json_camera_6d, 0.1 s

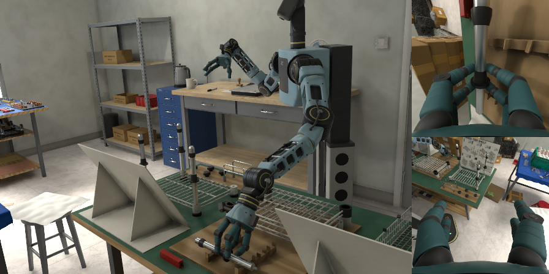R 60 -336 2007, -35 75 -57, -92 -15 37, 112, tips 19 -66 131, 19 66 131, -19 66 131, -19 -66 131. L 55 312 1036, -42 87 -25, 57 47 67, 13, tips 19 15 130, 19 -15 130, -19 -15 130, -19 14 130. Base. Camera 627, -7 -96 -26
{"right": {"position": [0.060, -0.336, 2.007], "rotation": [-0.191, -0.647, -0.738, -0.918, -0.150, 0.368], "gripper": 0.112, "thumb": [0.019, -0.066, 0.131], "index": [0.019, 0.066, 0.131], "middle": [-0.019, 0.066, 0.131], "ring": [-0.019, -0.066, 0.131]}, "left": {"position": [0.055, 0.312, 1.036], "rotation": [-0.703, -0.142, 0.697, 0.570, 0.473, 0.672], "gripper": 0.013, "thumb": [0.019, 0.015, 0.130], "index": [0.019, -0.015, 0.130], "middle": [-0.019, -0.015, 0.130], "ring": [-0.019, 0.014, 0.130]}, "base": [0.000, 0.000, 0.000]}

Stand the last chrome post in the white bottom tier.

{"right": {"position": [0.060, -0.336, 2.008], "rotation": [-0.191, -0.647, -0.738, -0.918, -0.149, 0.369], "gripper": 0.112, "thumb": [0.019, -0.066, 0.131], "index": [0.019, 0.066, 0.131], "middle": [-0.019, 0.066, 0.131], "ring": [-0.019, -0.066, 0.131]}, "left": {"position": [0.055, 0.258, 1.045], "rotation": [-0.677, -0.239, 0.697, 0.569, 0.431, 0.700], "gripper": 0.000, "thumb": [0.019, 0.001, 0.124], "index": [0.019, 0.009, 0.119], "middle": [-0.019, 0.006, 0.120], "ring": [-0.019, -0.008, 0.119]}, "base": [0.000, 0.000, 0.000]}
